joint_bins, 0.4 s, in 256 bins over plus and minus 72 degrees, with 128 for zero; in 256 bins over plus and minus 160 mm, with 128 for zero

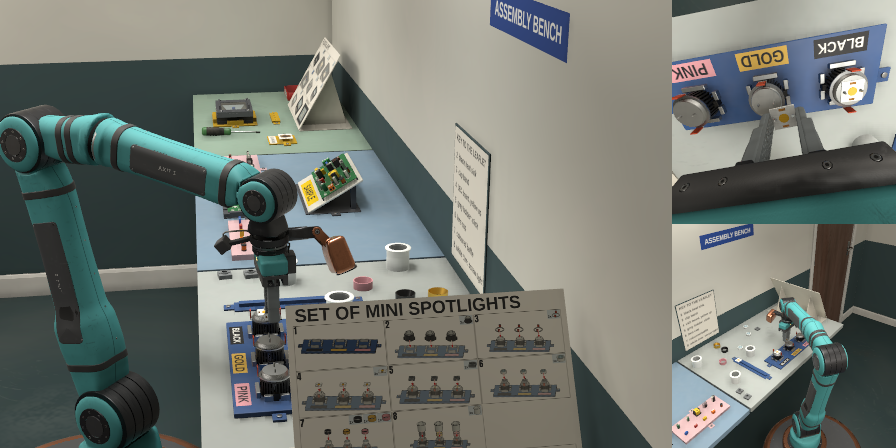R joints 41 -19 119 1 81 -41, 361 -256 99, 1 1 -100, 0 100 1, 29. Base. Camera 118 -1952 858, 20 92 -33, 98 -21 -1

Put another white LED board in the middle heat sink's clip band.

130 129 130 128 125 128 48 128 128 128
